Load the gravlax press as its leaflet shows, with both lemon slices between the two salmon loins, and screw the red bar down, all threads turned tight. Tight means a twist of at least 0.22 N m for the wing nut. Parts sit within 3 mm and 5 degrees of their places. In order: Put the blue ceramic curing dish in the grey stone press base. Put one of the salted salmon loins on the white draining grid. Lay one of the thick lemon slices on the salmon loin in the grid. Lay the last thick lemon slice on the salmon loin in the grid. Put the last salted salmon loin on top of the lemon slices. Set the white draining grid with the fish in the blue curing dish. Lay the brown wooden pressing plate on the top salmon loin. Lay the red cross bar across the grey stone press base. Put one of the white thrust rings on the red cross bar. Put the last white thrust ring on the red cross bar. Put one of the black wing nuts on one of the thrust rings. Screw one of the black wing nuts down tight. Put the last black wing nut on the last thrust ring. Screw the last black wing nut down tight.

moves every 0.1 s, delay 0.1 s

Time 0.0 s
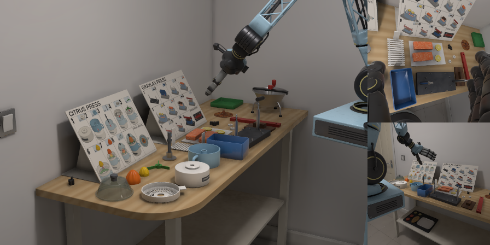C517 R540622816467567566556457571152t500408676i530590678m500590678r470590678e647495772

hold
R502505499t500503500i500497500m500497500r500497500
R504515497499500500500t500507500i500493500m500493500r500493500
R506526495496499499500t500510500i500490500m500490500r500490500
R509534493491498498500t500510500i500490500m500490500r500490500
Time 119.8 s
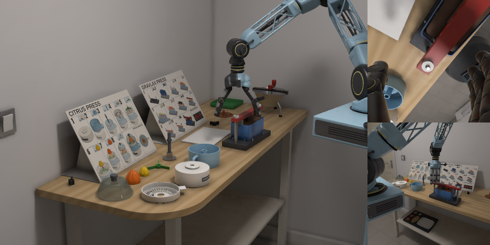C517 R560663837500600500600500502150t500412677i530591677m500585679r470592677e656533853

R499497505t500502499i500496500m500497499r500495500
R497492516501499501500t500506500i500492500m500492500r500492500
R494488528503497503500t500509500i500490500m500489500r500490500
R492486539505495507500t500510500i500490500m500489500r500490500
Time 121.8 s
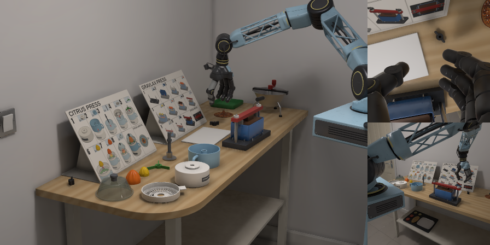C517 R544667909495599515567493574055t500453676i530531678m500532678r470531678e655559871

R491530531493497492500t500512500r500498500
R494525524496499495500t500504500i500499500m500499500r500499500
R496517515t500503499i500497499m500497499r500498499
R499507507t500502500i500499500m500499500r500499500
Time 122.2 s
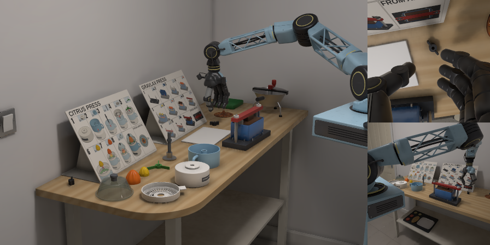C517 R541679921505600505563493577042t500464676i530529678m500529678r470529678e641578874

Rt500505500r500500501
R500499500i500501500r500501500
Rt500502500i500499500m500499500r500499500
Rt500502500i500501500m500501500r500500499
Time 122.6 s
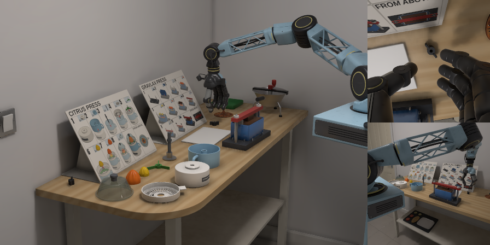C517 R541680922505600505563493577038t500467676i530528678m500528678r470528678e640580874

R500500500m500501500r500501500
R500507503i500501500r500501500
R500517507500501500500
R499527510500502500500
R499533510500502500500
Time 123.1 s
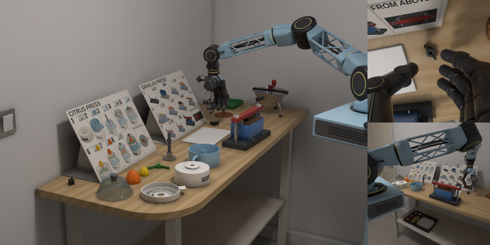C517 R541683923505600506564493577037t500469676i530529678m500529678r470529678e639583875

R500531506m500499500
R500526502
R500517500
R500512500
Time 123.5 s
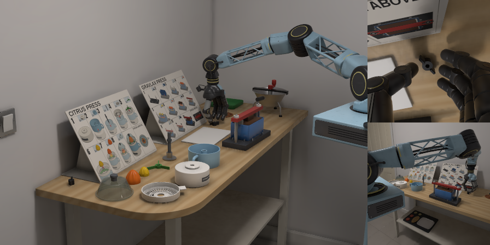C517 R541696926505600505565493575036t500469676i530529678m500529678r470529678e637591876

R501506500
hold
hold
R500499500500501500500
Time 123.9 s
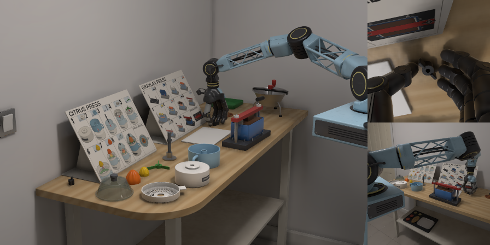C517 R541700926505600505565493575036t500469676i530529678m500528678r470529678e637593876

hold
R500500500t500501500i500499500m500499500
Rt500504500i500495500m500495500r500496500
R500501500t500505500
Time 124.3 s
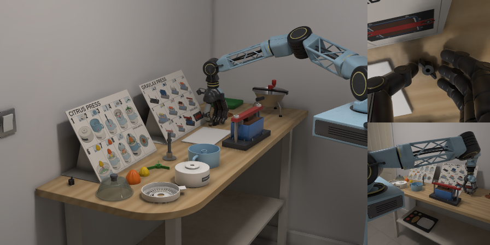C517 R541699926505600505566493575035t500469676i530529678m500528678r470529678e636593876

Rt500505500i500495500m500495500r500496500
Rt500505500i500495500m500495500r500496500
R501500500t500505500i500495500m500495500r500496500
Rt500505500i500495500m500495500r500496500
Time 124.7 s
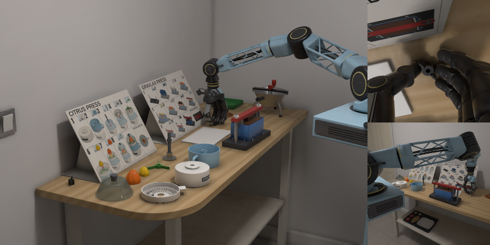C517 R541700926505600505566493575023t500475676i530522678m500521678r470524678e636593876

Rt500505500i500495500m500495500r500496500
Rt500499500i500495500m500499500r500496500
Rt500499500i500495500r500496500
Ri500495500m500500499r500496500
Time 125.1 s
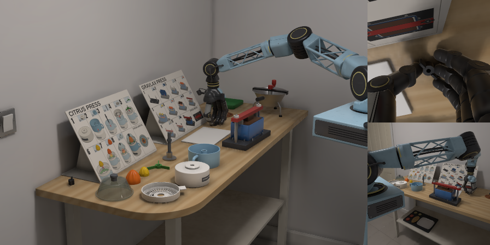C517 R541700926505600505566493575019t500477676i530516678m500520679r470519678e637593876

Ri500495500r500496500
Ri500495500r500496501
Ri500495500r500496500
Ri500495500r500495500
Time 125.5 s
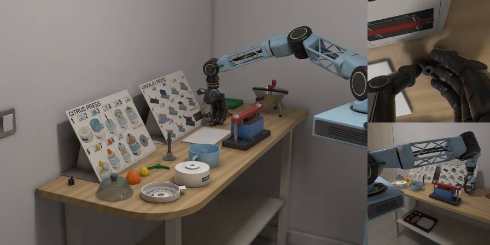C517 R541700926505600505566493575020t500476676i530511678m500520678r470515678e637593876

Rr500494500
R500494499r500494500
R501485498t500502500r500499500
R508475495t500505498i500498499m500498499r500499498
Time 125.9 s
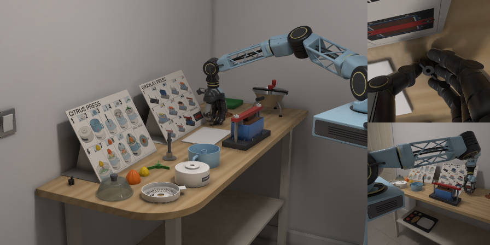C517 R541698926505600505566493575020t500476676i530507678m500520678r470509679e637593876

R516468489
R524465483500499500500t500505498m500497499
R530464479499498500500t500505499i500498499m500496499r500499500
R534465477t500505499m500495499r500499500
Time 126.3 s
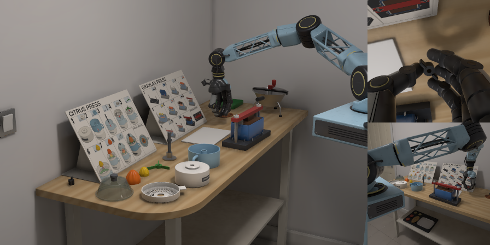C517 R547686922505600506566492575018t500478675i530505677m500520678r470509677e645581876

R535467476499498499500t500505498i500498499m500494498
R536469474499497499500t500506498i500498499m500493498r500498499
R537470473t500507498
R538470474498498499500t500506498r500498499
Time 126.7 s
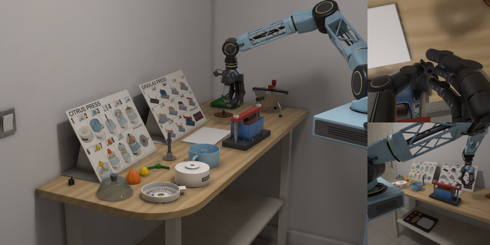C517 R562672911504600507563492577017t500480675i530503677m500521678r470508677e662564874

R538472474498498499500t500506498i500499500m500492498r500498500
R539474473498498499500m500491497
R540475472498498499500i500499500
R540478472t500506498i500499500
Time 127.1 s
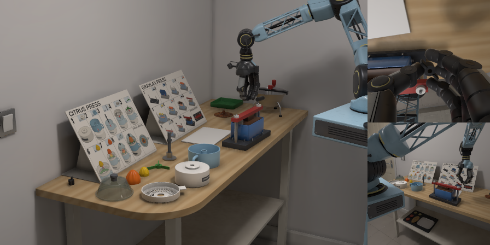C517 R578660900504600506561492579017t500480675i530502676m500521678r470506677e679549869

R539483472499499499500
R531493477
R522503485
R511507493t500505499
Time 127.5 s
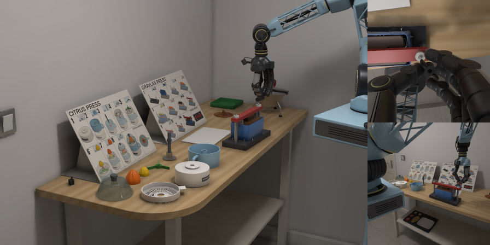C517 R595653888504600506559492580017t500480675i530501676m500521678r470506677e694538860

Rt500504499
Rt500503499i500501500r500501500
R499500500499500500500t500501500i500502501m500493498r500502501
R500500500
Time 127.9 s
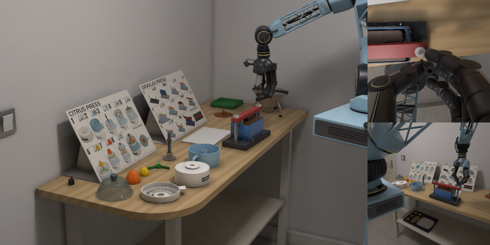C517 R597655887505600505559493580017t500480675i530502676m500521678r470506677e696538860

R500500500
R495502499501500500500t500503499m500494498
R489506498502500500500
R485508497503500500500
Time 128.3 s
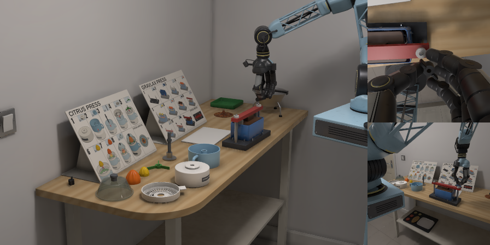C517 R596655886505600505559493580018t500479676i530503677m500520678r470507677e695538860

R485508497503500501500
R490508498
R496508499
R499507500
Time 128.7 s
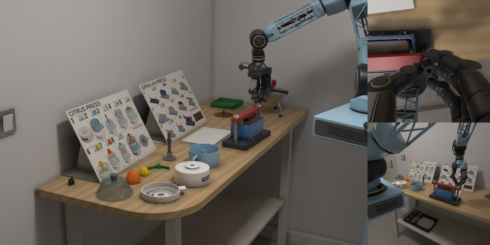C517 R590659885504600508559491580018t500479676i530503677m500520678r470507677e689539861

R500506500
R500504500
Rt500504499m500493498r500499499
Rt500505498i500499499
Rt500506498m500492498r500498499
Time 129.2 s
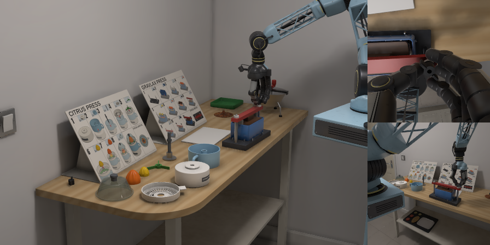C517 R590661886504600509559491580017t500480676i530503677m500520678r470507677e689540862

R500502500500501500500t500507497i500498499m500491497
R500501500500511500500r500498499
R499501501500524500500t500507498
R499501501500537500500
R499501502500545499500
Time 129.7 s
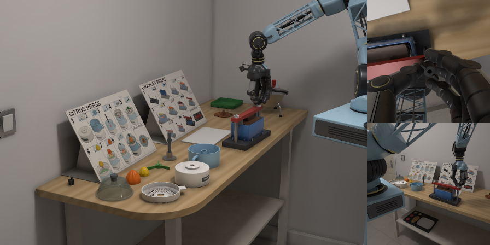C517 R590661886505600508572491569017t500480675i530501676m500520678r470506676e687539861

R500501502500548499500
R500501502500550500500
R500501502501548500500
R500501502500541499500
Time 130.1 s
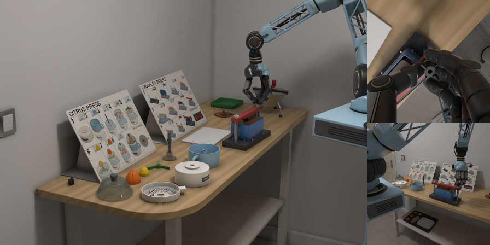C517 R590661886509600503598491516017t500481675i530501676m500521678r470505676e680534858

R500499501500531499500
R500497501500516500500
R500495500
hold
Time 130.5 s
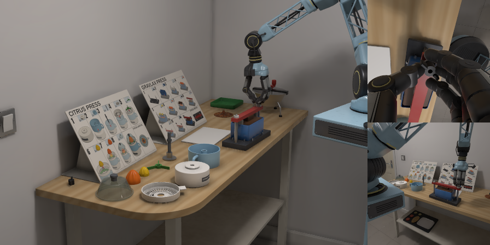C517 R590661886510599498592490463017t500481675i530501676m500521678r470505676e676531855

Rt500506498m500488496
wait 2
Rt500504499m500493498
Rt500501500m500499500
Rt500499500i500501500m500501500r500501500
hold
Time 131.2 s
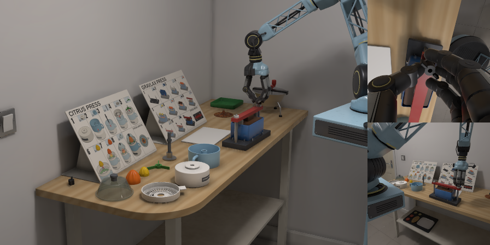C517 R590660886509600498592491462018t500480676i530501676m500522679r470505676e676531855

Rt500499499i500502500m500501499r500502500
Rt500498499i500502500r500502500
Rt500496499i500505500m500504499r500505500
Rt500492500i500513501m500507499r500513501
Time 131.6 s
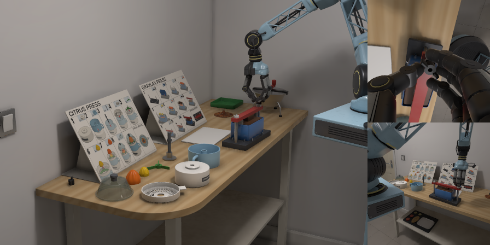C517 R590660886509600498592491462022t500479675i530503676m500524678r470507676e676531855

Rt500489501i500519502m500509500r500518502
Rt500488501i500523502m500510500r500519502
Rt500490500i500519501m500508500r500517501
Rt500494500m500504500
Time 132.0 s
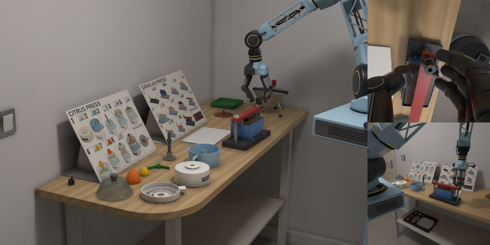C517 R590660886510600498592491462042t500468676i530523678m500534678r470526678e676531855

Rt500498500i500506500m500501500r500505500
Rt500501500m500499500r500501500
R502500501t500501500m500498500
R506500503500500501500m500497500
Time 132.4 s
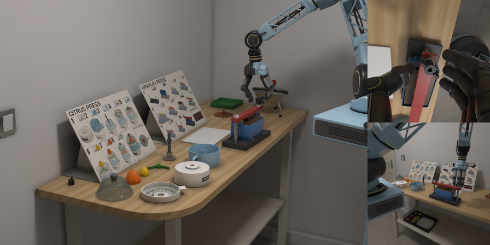C517 R590660886510600498592490462048t500465676i530532678m500536678r470533678e676531855

R512500505501500503500m500497500
R518500507501499504500
R522501505501499505500
R524502502501499505500
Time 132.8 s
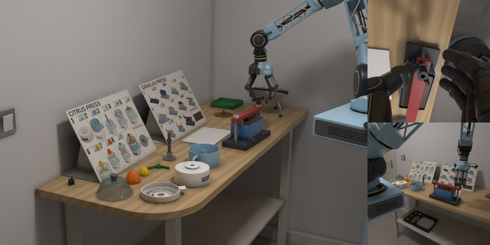C517 R596660889505600499593495463045t500464676i530532678m500533678r470533678e682529854

R524501496500498504500
R520501489500498502500t500502500
R514501484500498501500
R506500480500497500500
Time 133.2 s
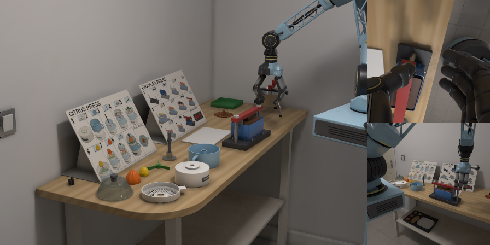C517 R605661886500600500594500465046t500463676i530532678m500533678r470533678e692526850

R499500480499496500500t500503499
R491500482499496500500t500503499
R484500486500495500500
R479500493500495500500
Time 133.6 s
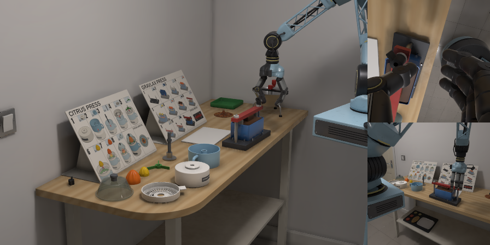C517 R603661878500600500596500471042t500467675i530532678m500533678r470533678e692524847

R478500501500495500500t500499501
R481501510500494500500t500498501
R485501516500494500500t500497501
R491500521500494500500t500496501
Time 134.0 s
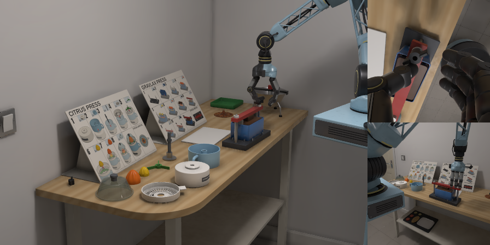C517 R596661879500600500597500478041t500469675i530532678m500533678r470533678e687527851

R498500524500494500500t500496501
R506500523500494500500
R513500520500494500500
R519500513500493500500t500499500
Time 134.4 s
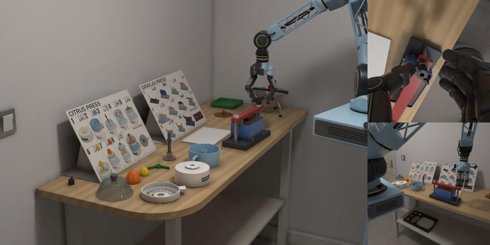C517 R594661888500600500599500487045t500465676i530532678m500533678r470533678e687532856

R522500506500493500500
R522500498500494500500
R518500490501494500500t500502499
R513500484500494500500t500503499
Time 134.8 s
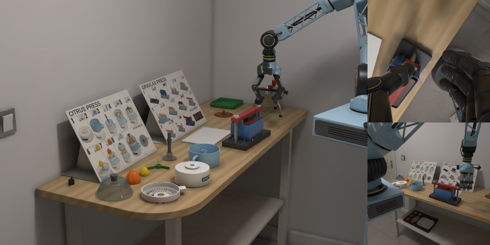C517 R603661891500600500600500497047t500462676i530532678m500533678r470533678e695532855

R506500481500493500500t500504499
R498500480500493500500
R490500482500493500500t500502500
R483500487499493500500
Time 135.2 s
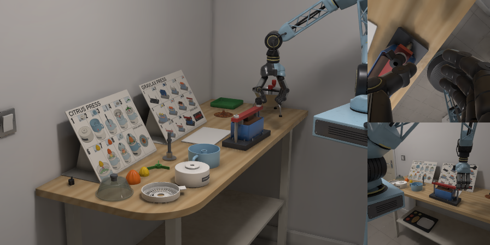C517 R605661883500600500600500508043t500466675i530532678m500533678r470533678e698530852

R479501494499493500500
R477501502500494500500
R479500509500494500500t500497501
R484500517500493500500
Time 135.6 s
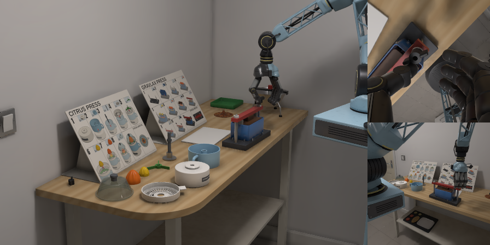C517 R596661882500600500598500518041t500468675i530532678m500533678r470533678e693532855

R491500522500493500500t500496501
R498500524500494500500
R505500522500494500500
R513501519501494501500
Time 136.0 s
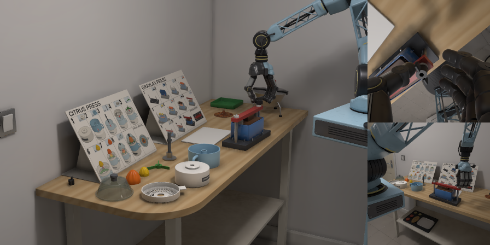C517 R593661891500600499596500527046t500464676i530532678m500533678r470533678e691538860

R518500513501494501500
R521500505500493500500
R520500498500493500500t500503499
R518500490500494500500
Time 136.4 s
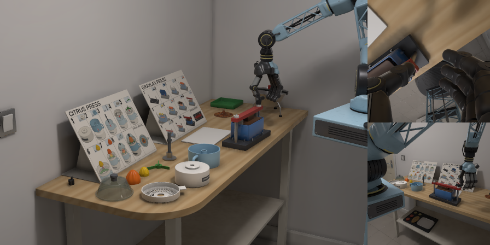C517 R601661895500600500593500537047t500462677i530532678m500533678r470533678e697540861

R513500483500494499500t500504499
R504500480500493499500
R496500480500493500500t500502500
R489500482500493500500
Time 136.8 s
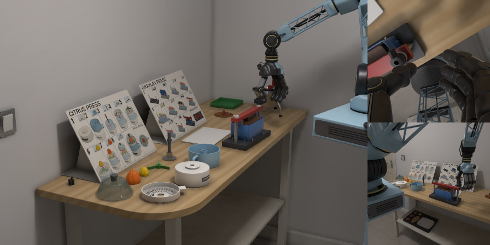C517 R605661889500600500590500544043t500466675i530532678m500533678r470533678e702537858

R483500487500493500500
R478501494499493500500t500498500
R477501502499494500500
R479500510500494500500t500496501
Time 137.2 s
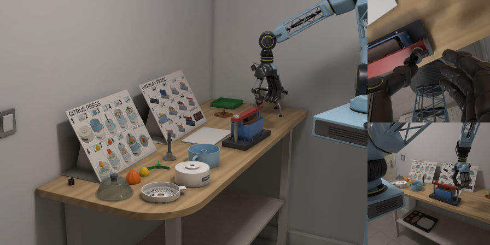C517 R597661884500600500584500555041t500468675i530532678m500533678r470533678e698538860

R483500516500493500500
R490500521500493500500t500496501
R497500524500494500500
R505500522501495501500
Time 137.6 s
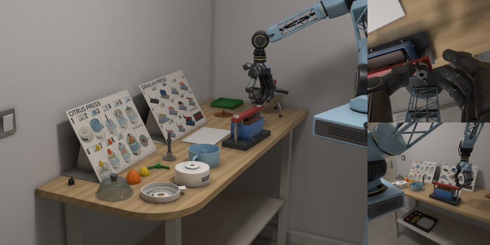C517 R591661891501600499578500563046t500464676i530532678m500533678r470533678e693544864

R512500518501495501500
R519500512500495500500t500502499
R521500505500495500500t500503499
R520500496500495500500t500504499
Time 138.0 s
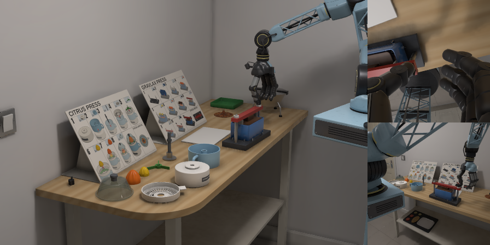C517 R596661898500600500573500568048t500461677i530532678m500533678r470533678e697546866

R517500488500495500500t500504499
R512501482500496500500
R505501479500497500500t500502500
R497500479500497499500
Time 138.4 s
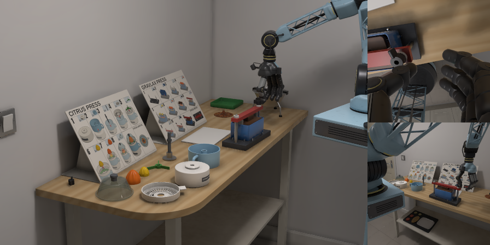C517 R603661893500600500569500573042t500467675i530532678m500533678r470533678e703544863

R489499481500497499500
R482500486500497500500t500498501
R479500493t500497501
R479500501500498500500t500496501
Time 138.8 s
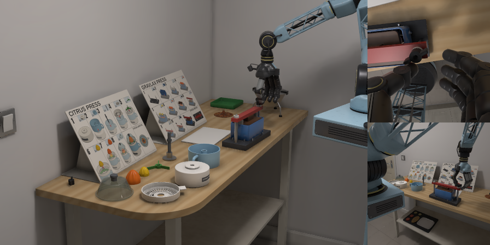C517 R598661886500600500565500576041t500468675i530532678m500533678r470533678e700543863

R481500505t500496501
R487500507t500496501
R494500504
R498501497
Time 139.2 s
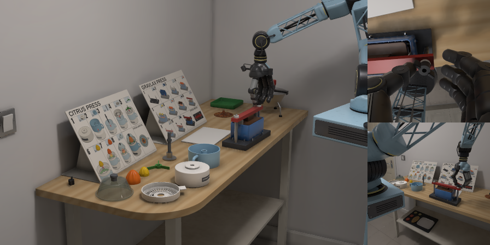C517 R591661888500600500564500577045t500465676i530532678m500533678r470533678e694545865

R499501492500500500500
Rt500500499
Rt500501499
R501500500
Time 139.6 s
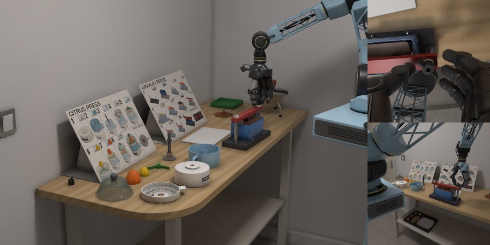C517 R591661886500600500564500577045t500464676i530532678m500533678r470533678e694545865

Rt500501500
R500500500500499500500t500502500i500498500m500498500r500498500
R500500500500497500500t500506500i500494500m500494500r500494500
R500500500500496500500t500509500i500491500m500491500r500491500
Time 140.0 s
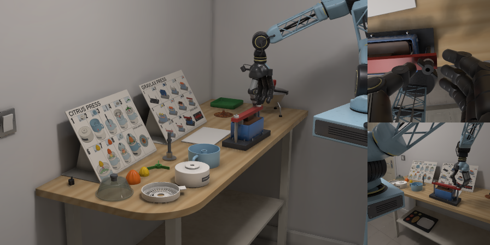C517 R591662886500600500564500577044t500465676i530532678m500533678r470533678e694545865

R500500500t500511500i500489500m500489500r500489500
Rt500511500i500489500m500488500r500489500
Rt500501500i500499500m500499500r500499500
R500500500500502500500t500505498i500499499m500499499r500499499
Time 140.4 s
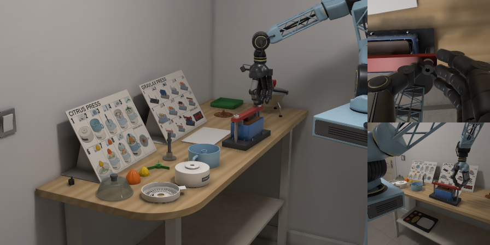C517 R591662886500600500561500579020t500476676i530519678m500520678r470520678e694545865

R500500500500506500500t500509496i500498498m500498498r500498498
R500500500500512500500t500513495i500494498m500494498r500494498
R501500501500522500500r500495499
R501499501500532500500t500511496i500496499m500494498
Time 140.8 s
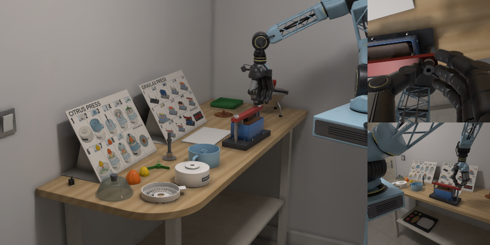C517 R591662886500600500571500570018t500479674i530517676m500520677r470518676e693544865

R501499501500539500500r500498500
R501499501501543500500t500511496i500498500m500493498r500498500
R501499501501545499500
R502499501500546499500
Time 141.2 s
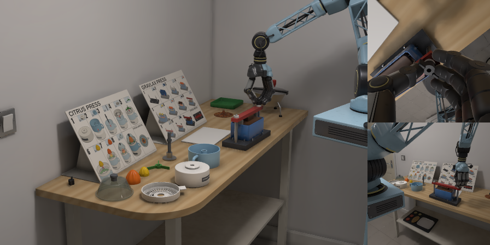C517 R591662886500600500598500520017t500479674i530514676m500520677r470515676e689537860

R502499501500546500500t500511496i500499500m500492498r500499500
R502499501500544500500
R502499501500539500500
R502499501500531500500
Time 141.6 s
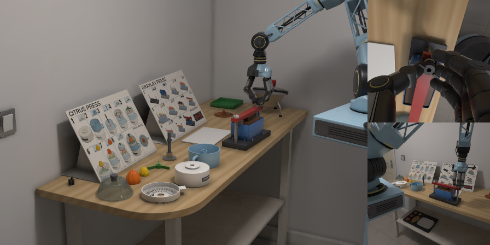C517 R591662886500600500590500457018t500479674i530513676m500520677r470514676e682530854

R502499501500522500500
R502499501500513499500
R502499501501506499500m500491497
R502499500501503500500
